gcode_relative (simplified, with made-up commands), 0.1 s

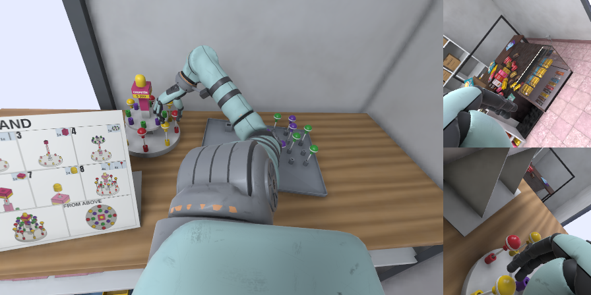R 219 -628 137, 0 0 -100, 96 30 1, 33, tips 13 17 105, 20 63 106, 5 62 106. L 416 292 456, 0 0 -100, -100 0 0, 81, tips 13 10 103, 18 -89 104, 3 -90 105. Base. Head -85 44. Camera 44 -83 563, 1 -72 -69, -99 -9 9

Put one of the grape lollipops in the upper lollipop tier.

T1 G91 G1 X-20.9 Y-3.8 Z-0.2 A0.0 B0.0 C-3.6 S33.5
